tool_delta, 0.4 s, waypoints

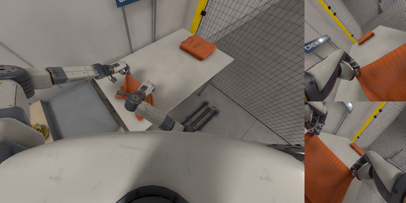R -30 574 385, 19 91 38, 39 -42 82, 0, tips 14 41 124, 22 50 126, 5 51 126, -13 47 122, -28 49 109. L -180 576 537, 28 91 31, -62 42 -67, 0, tips 15 -38 124, 22 -50 126, 8 -50 126, -13 -47 121, -28 -49 110. Base. Head 0 63. Camera 1626, 0 89 45, 100 0 0

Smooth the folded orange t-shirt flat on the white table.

R501499499500500500500t506534481i497480490m499489494r500500500l500501500 L498502498500500500500t504467484i497521489m497511493r500500500l500500500 B501500500 E500499
